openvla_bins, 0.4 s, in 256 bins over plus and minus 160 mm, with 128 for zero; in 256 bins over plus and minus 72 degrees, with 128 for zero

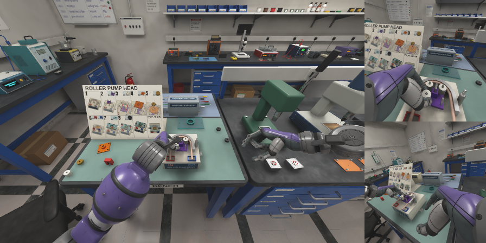R 238 104 427, -68 65 33, -27 -64 72, 26, tips 15 18 124, 15 75 125, 6 44 74, -10 40 66. L -30 105 547, 51 42 75, 49 58 -65, 8, tips 15 -31 124, 15 -63 125, 7 -45 63, -10 -43 56. Base. Head 0 41. Camera 545, 0 -75 -66

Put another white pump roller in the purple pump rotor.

128 128 128 128 128 128 69 128 128 128 128 128 128 128 128 128 128 128 128 128 133 133 128 128 128 0 128 128 128 128 128 128 128 128 128 128 128 128 128 128 128 128 128
